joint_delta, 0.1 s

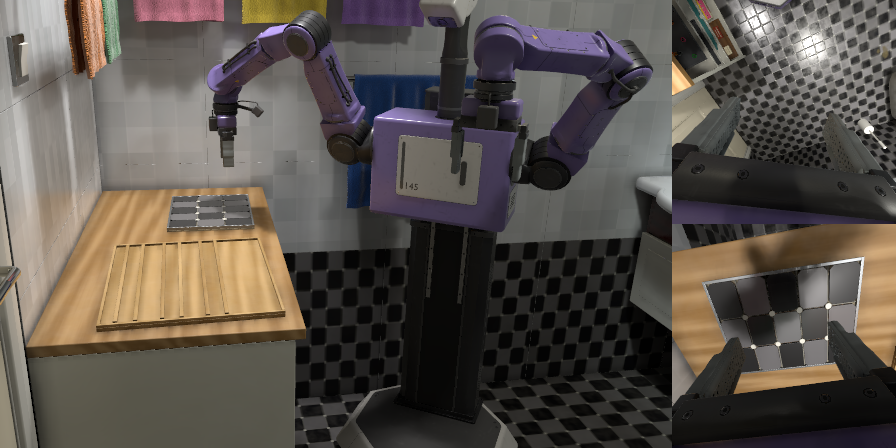R joints 155 8 -97 117 49 -72 -38, 81 -606 162, 0 0 -100, 81 59 0, 94. L joints 152 28 49 84 0 -116 77, 485 172 318, 0 0 -100, 0 100 0, 94. Torso joints 653. Base. Camera 1621 366 597, -87 -36 -33, -39 92 3

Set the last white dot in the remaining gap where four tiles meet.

done
